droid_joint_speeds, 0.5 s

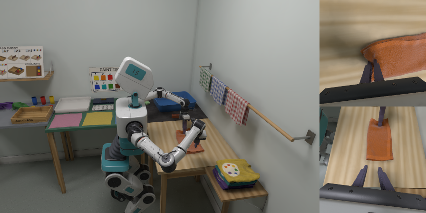R joints 79 64 -57 105 -71 94 140, 436 -239 121, 5 43 -90, 99 -11 0, 40. L joints 93 32 -90 93 97 -82 62, 485 87 21, 1 -17 -98, 1 -98 17, 8. Torso joints 208. Base. Camera -33 -1416 1024, 18 88 -44, 98 -18 2

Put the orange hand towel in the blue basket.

[0.00, 0.00, 0.00, 0.01, 0.00, 0.00, 0.00, 0.69, 0.12, -0.08, 0.10, -0.06, 0.10, -0.15, 0.06, 0.95, 0.000, 0.000, 0.000, 0.000]
